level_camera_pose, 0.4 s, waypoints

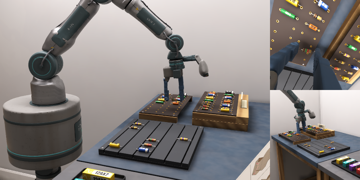R 201 330 1239, 13 99 -3, 97 -13 -19, 49. Camera 394, 0 23 97, 100 1 0
R550582560513599497597487481049

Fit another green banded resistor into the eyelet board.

R551588568512599495592487464043
